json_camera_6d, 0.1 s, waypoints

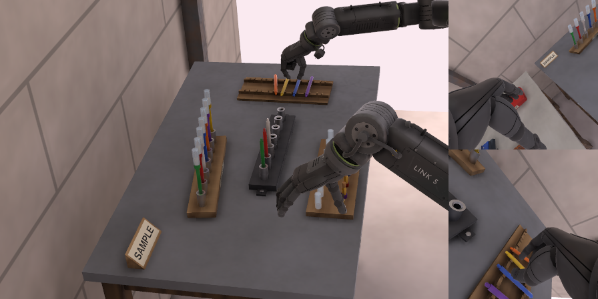R 200 -211 2148, 13 73 68, -96 -7 26, 9, tips 13 24 104, 13 55 105, 5 36 62, -8 34 55, -18 34 49. L 152 98 1283, 9 82 56, 97 5 -23, 81, tips 13 10 103, 18 -89 104, 3 -90 105, -11 -90 102, -24 -88 86. Base. Camera 1929, -9 -82 -56
{"right": {"position": [0.200, -0.211, 2.148], "rotation": [-0.238, 0.685, -0.689, -0.963, -0.075, 0.259], "gripper": 0.009, "thumb": [0.013, 0.024, 0.104], "index": [0.013, 0.055, 0.105], "middle": [0.005, 0.036, 0.062], "ring": [-0.008, 0.034, 0.055], "little": [-0.018, 0.034, 0.049]}, "left": {"position": [0.152, 0.098, 1.283], "rotation": [0.222, -0.565, 0.795, 0.971, 0.052, -0.234], "gripper": 0.081, "thumb": [0.013, 0.010, 0.103], "index": [0.018, -0.089, 0.104], "middle": [0.003, -0.090, 0.105], "ring": [-0.011, -0.090, 0.102], "little": [-0.024, -0.088, 0.086]}, "base": [0.000, 0.000, 0.000]}

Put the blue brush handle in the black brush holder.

{"right": {"position": [0.210, -0.217, 2.187], "rotation": [-0.219, 0.754, -0.619, -0.964, -0.070, 0.256], "gripper": 0.010, "thumb": [0.013, 0.023, 0.104], "index": [0.012, 0.055, 0.105], "middle": [0.005, 0.036, 0.062], "ring": [-0.008, 0.034, 0.055], "little": [-0.018, 0.034, 0.049]}, "left": {"position": [0.152, 0.098, 1.283], "rotation": [0.222, -0.565, 0.795, 0.971, 0.053, -0.234], "gripper": 0.081, "thumb": [0.013, 0.010, 0.103], "index": [0.018, -0.089, 0.104], "middle": [0.003, -0.090, 0.105], "ring": [-0.011, -0.090, 0.102], "little": [-0.024, -0.088, 0.086]}, "base": [0.000, 0.000, 0.000]}
